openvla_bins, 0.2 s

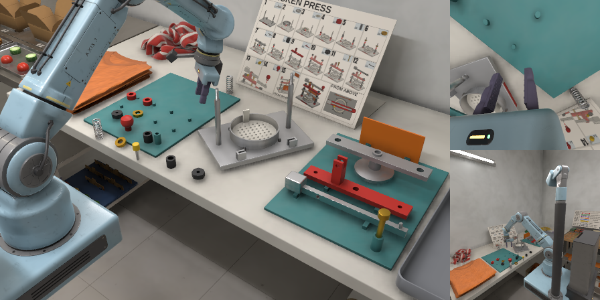R -71 -162 1317, -23 83 51, -26 -55 79, 40. Base. Camera 1580, -2 -81 -59

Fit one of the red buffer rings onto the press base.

88 122 151 123 124 151 142 128 128 128
